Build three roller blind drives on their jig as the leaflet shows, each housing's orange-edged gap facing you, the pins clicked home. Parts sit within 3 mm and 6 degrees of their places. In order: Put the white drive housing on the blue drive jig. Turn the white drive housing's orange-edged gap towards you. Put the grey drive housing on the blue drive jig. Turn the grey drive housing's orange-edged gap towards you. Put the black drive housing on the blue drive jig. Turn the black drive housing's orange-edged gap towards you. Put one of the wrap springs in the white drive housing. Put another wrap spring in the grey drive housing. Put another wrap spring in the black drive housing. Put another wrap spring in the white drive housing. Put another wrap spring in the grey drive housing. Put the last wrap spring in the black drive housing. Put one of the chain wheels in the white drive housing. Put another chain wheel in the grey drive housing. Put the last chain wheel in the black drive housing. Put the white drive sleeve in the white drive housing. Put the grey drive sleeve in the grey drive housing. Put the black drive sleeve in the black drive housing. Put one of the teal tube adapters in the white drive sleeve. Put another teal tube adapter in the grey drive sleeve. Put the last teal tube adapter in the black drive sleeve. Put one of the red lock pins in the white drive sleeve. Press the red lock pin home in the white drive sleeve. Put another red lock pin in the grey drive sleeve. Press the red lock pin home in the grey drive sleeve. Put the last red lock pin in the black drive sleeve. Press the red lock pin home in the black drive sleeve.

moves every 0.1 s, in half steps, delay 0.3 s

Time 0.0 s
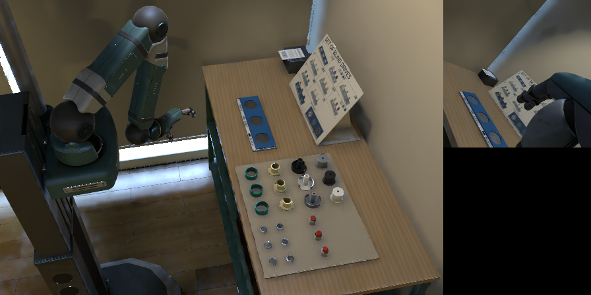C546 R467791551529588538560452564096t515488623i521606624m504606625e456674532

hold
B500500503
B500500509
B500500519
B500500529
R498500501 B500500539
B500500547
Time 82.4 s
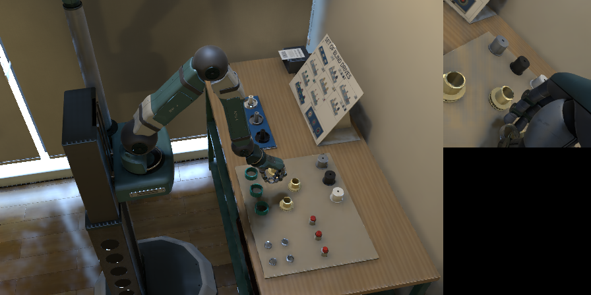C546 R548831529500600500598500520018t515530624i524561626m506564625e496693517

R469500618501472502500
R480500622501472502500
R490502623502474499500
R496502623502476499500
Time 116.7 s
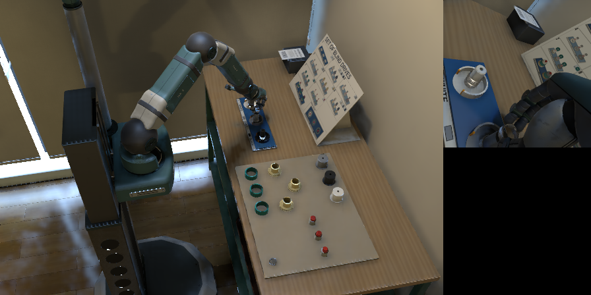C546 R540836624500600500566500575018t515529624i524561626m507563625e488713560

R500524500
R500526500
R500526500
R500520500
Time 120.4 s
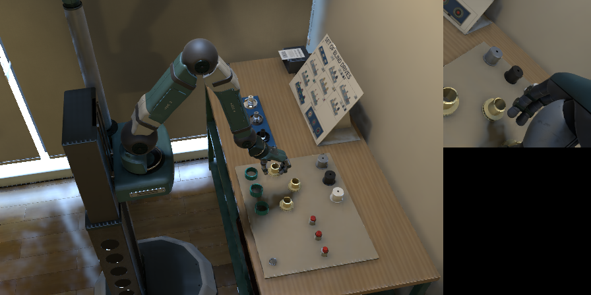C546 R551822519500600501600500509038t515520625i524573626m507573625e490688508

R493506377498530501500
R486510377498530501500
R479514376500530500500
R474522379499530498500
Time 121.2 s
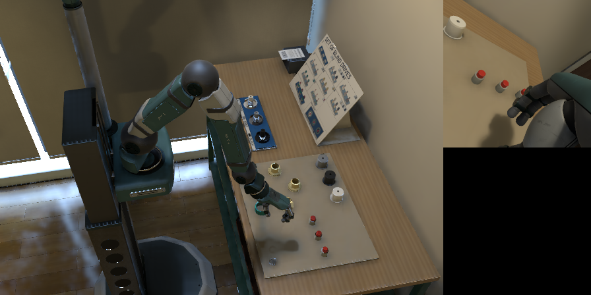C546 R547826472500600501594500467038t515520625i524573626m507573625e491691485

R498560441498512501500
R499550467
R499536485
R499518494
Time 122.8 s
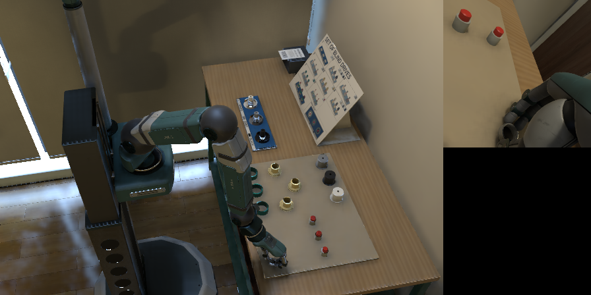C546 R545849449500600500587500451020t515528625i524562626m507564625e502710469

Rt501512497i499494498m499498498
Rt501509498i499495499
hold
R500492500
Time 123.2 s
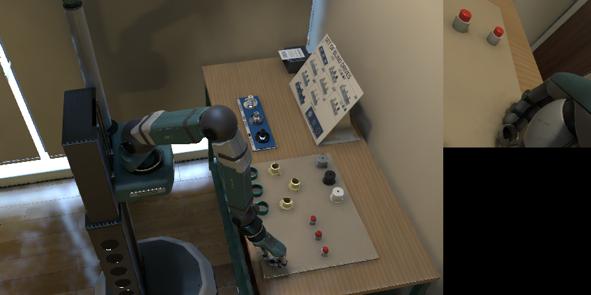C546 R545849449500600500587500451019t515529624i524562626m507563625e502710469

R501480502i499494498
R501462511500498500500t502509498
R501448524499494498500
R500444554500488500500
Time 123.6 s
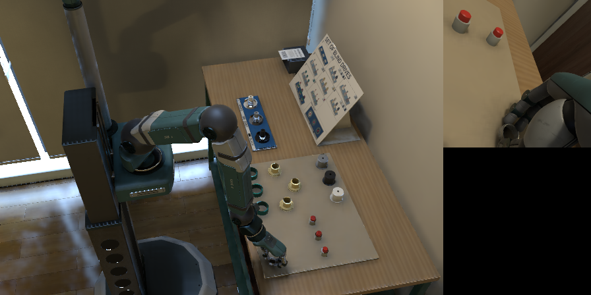C546 R545848450500600500587500451018t514529624i524562626m506563625e501709470

R502448581500482500500
R512458597500478500500t501510498m500497499
R520468604500474500500t501511497i499493498
R527478609501472502500
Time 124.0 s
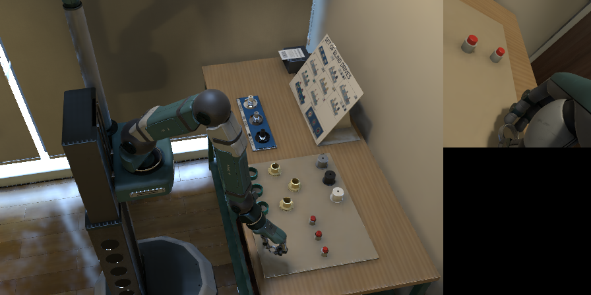C546 R545837460500600500591500458018t515529624i524561626m506563625e497699478

R526486612503472501500m500496499
R523490614502472499500
R517492616502472499500
R513494616502472499500
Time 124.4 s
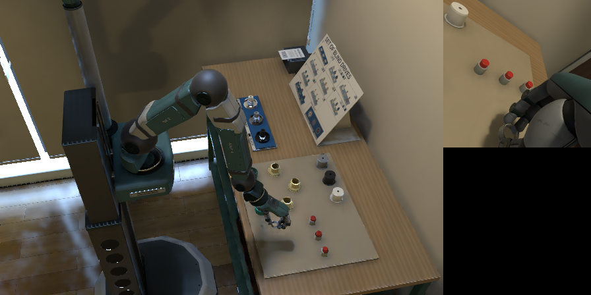C546 R549832481500600499597500476018t514530624i524561626m506563625e496694490

R507496617502472499500
R500498618500472500500
R496500618500472500500
R490500619500472500500
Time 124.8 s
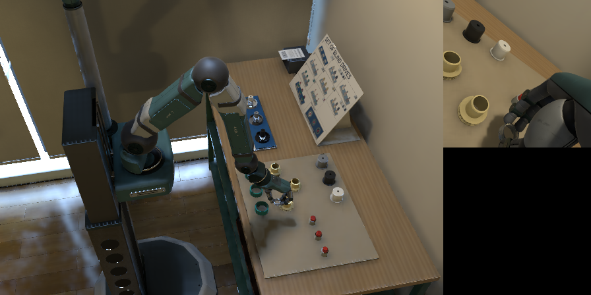C546 R552830503500600500600500496018t514530624i524561626m506563625e497693502

R482500618502472499500
R477500616502472499500
R473500616501472502500
R479502615501472502500
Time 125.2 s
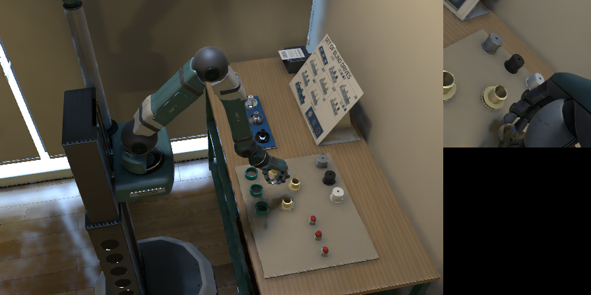C546 R550830526500600499599500517018t514530624i524561626m506563625e496693514

R487502618502472499500
R494502619502474499500
R499502619502476499500t503510498
R498504617501476502500
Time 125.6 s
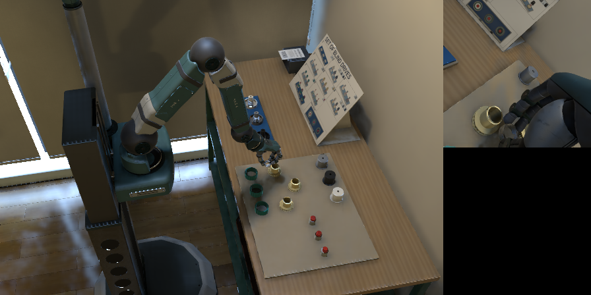C546 R546830549500600499593500536017t514530624i524561626m506563625e494694525

R498504617500478500500
R499506614502478499500
R499508614502480499500
R498510599500484500500
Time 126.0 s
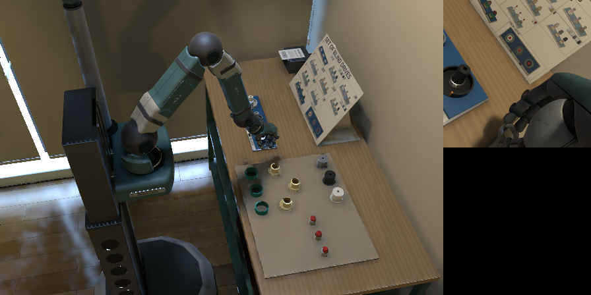C546 R546831572500600499585501552018t515529624i524561626m506563625e493698536

R498512581500488500500
R498512555502492499500
R497512535502496499500
R497508517
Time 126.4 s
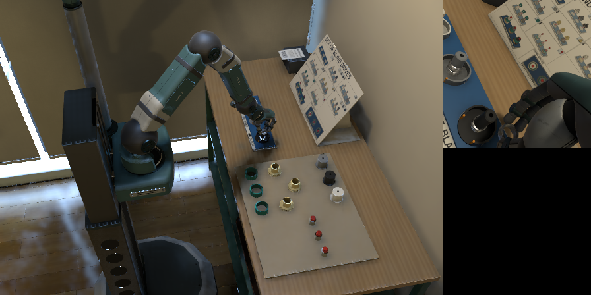C546 R546833592500600499578501562018t515529624i524561626m506563625e492703545

Rt500510497
hold
hold
R500504500
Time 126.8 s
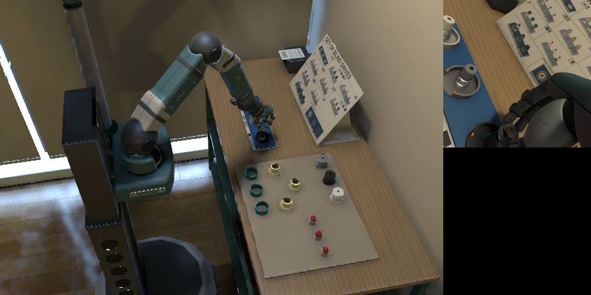C546 R546835597500600500577500564018t515529624i524561626m506563625e492705548

R502510499
R502516499
R500518500
R500522500t502509498m501497499
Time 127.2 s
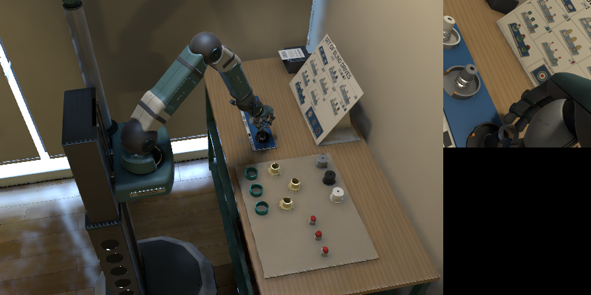C546 R546836597500600500577500564018t514529624i524561626m506563625e493706548

R500524500
R500526500
R500526500t501509498i498494498
R500520500
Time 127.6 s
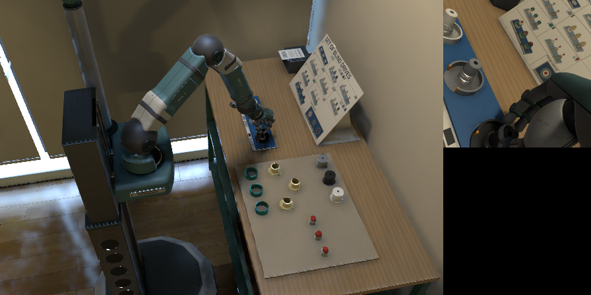C546 R546840597500600500577500564018t515529624i524561626m507563625e495709550

R500512500
R500504500
hold
hold
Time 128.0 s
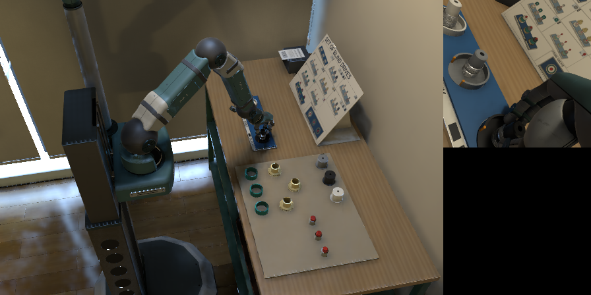C546 R546845597500600500577500564018t515529624i524561626m507563625e496713551

Rt501505499i500497499m500499499
R500496500t501500500i500499500m500499500
R500490500t500498500i500502500m500502500
R499484498t500496500i499504500m500504500
R499468498t500490500i500511500m500511500
R500454496t500488500i500515500m500513500
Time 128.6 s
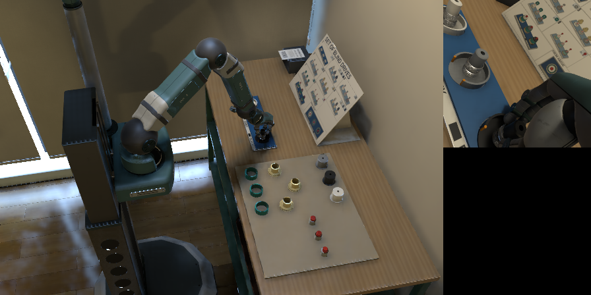C546 R546844597500600500577500564020t515528625i524562626m507563625e496712551

R505454473500504500500t500492500i500511500m500509500
R510462444500510500500
R517476416500516500500
R521486403500520500500
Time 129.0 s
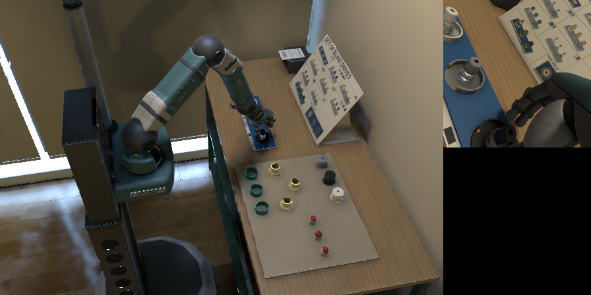C546 R546837596500600500577500563042t515518625i524574626m507575625e493706547

R521494398498520501500
R522500395498522501500
R521506394498522501500
R522512395500522500500
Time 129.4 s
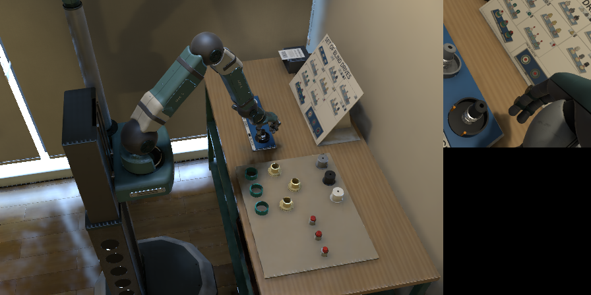C546 R549832579500600501584499554046t515516625i524577626m507577625e494700538

R520518410500520500500
R515526430500516500500
R509528455
R505524475498504501500
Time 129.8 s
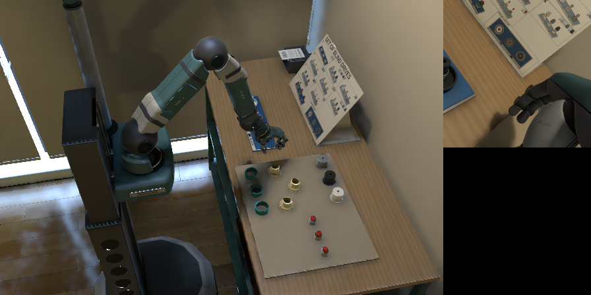C546 R553834558500600501592500540046t515516625i524577626m507577625e499700529

R503514487
hold
hold
hold
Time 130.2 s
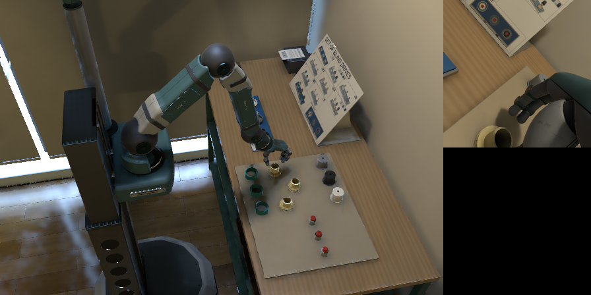C546 R555839551499600500594500534046t515516625i524577626m507577625e502703527

R500516500t501507500i500494500m500495500
R500532500
R502534499t500506500i500494500
R502522499t500505500i500494500m500495500
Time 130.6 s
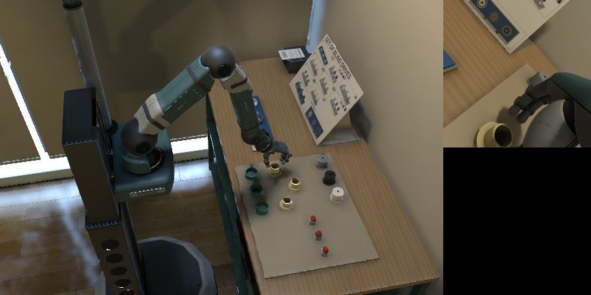C546 R555840550500600500594500534044t515517625i524576626m507576625e503704527

R500510500t500504500i500494500
Rt500504500i500494500m500495501
Rt500500499i500499499m500495500
Rm500495500
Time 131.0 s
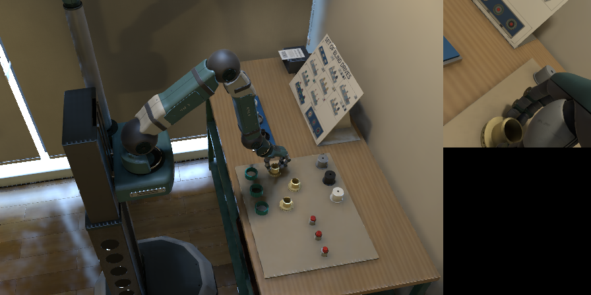C546 R555845550500600500594501534030t515524625i524568626m507569625e506708528

Rt500505499i500496499m499499499
Rt501511498i499493499m499498498
Rm500498499
Rt501511498m500497499
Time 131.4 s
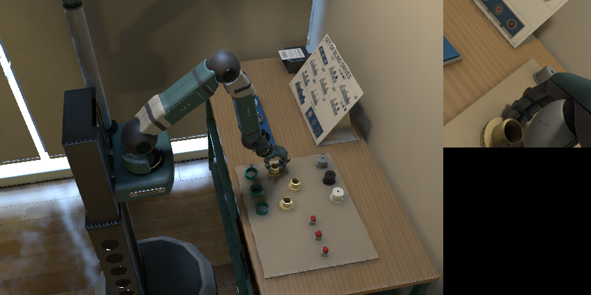C546 R555845550500600500594500534028t515523624i524567625m507566626e506708528

R500492500i499494499m500496499
R498480501t501511498i499493499
R497462508500498500500i499493498
R495448521500494500500
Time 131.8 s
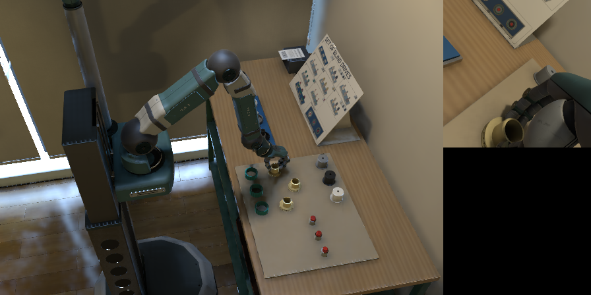C546 R555845550500600500594500534026t515525624i524566626m506567625e506708528

R491440549500488500500t501511498i499493498
R487442578500482500500
R482454598500478500500t501512497i499493498
R479468606500478500500i499492498
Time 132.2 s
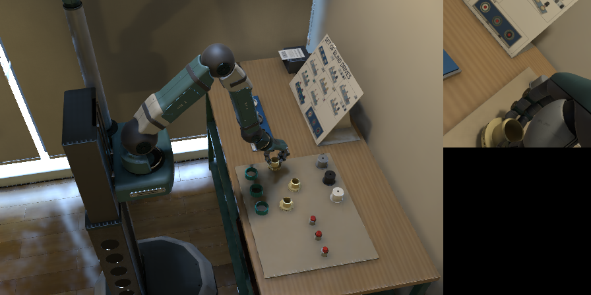C546 R554835555500600500592500538026t515525624i524566626m506566625e499700529

R478480609501478502500t501513497m500495498
R477484612500478500500t501514497i499491498
R476490614502478499500
R476494614502480499500
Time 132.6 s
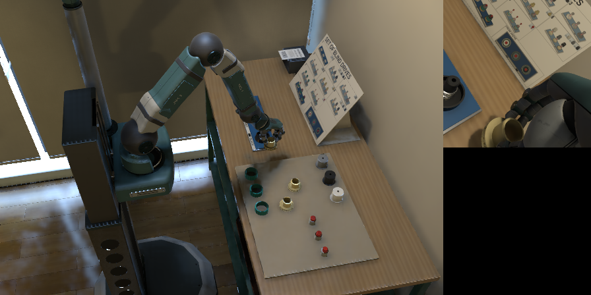C546 R550828576500600499585500552026t515525624i524566626m506566625e492697536

R477498612500480500500
R477498612500480500500
R475500613500482500500
R475500613502484499500
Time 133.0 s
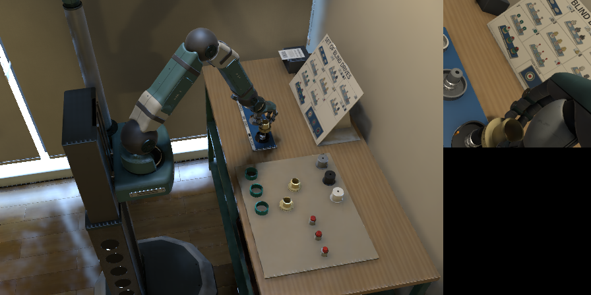C546 R546826599500600499576500565025t515525624i524565626m506566625e489700546

R475502613502484499500
R475504613502484499500
R476506610500484500500
R477506607500486500500
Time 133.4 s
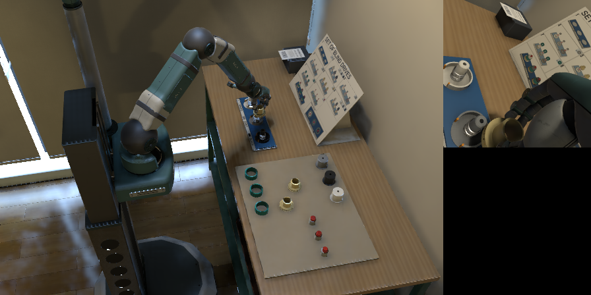C546 R542827622500600500567500574025t515525624i524565626m506566625e486707556

R480510595502488499500
R482512576502490499500
R487514551
R493514530
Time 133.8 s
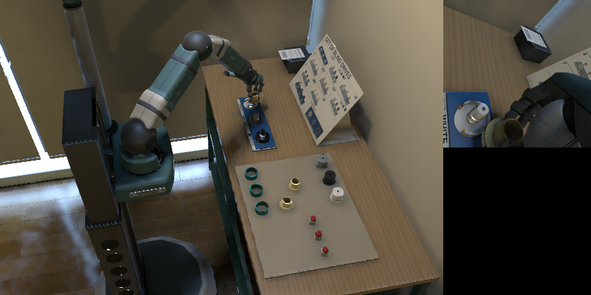C546 R537828643500600499559501581025t515525624i524565626m506566625e484717565

R497510513502498499500
hold
hold
hold
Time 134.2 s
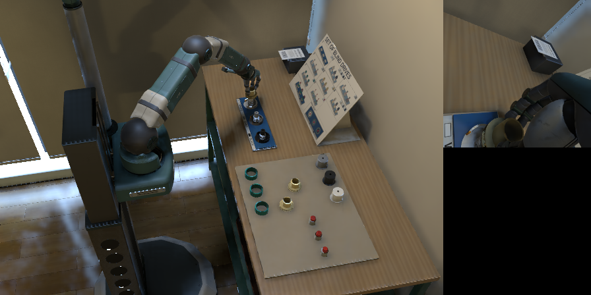C546 R536831651500600500556500583025t515525624i524565626m506566625e484722569

R500504500
R500508500t502514497i498490497m500496499
R500514500
R500518500
